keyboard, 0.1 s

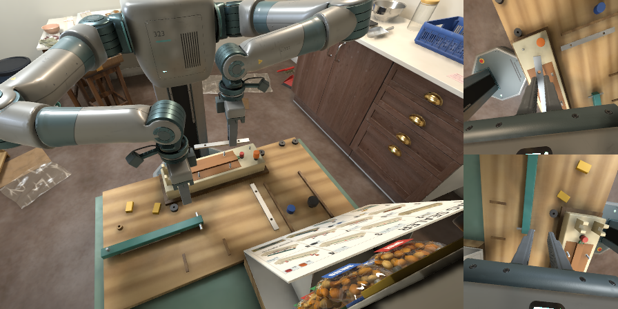R -131 557 363, 0 100 0, -36 0 93, 32. L 3 519 545, 1 100 0, 18 0 -98, 15. Base. Camera 688, 0 73 68, 100 0 0

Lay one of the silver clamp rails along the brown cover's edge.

R> a1 L> a9 f7 w2 q2 x14
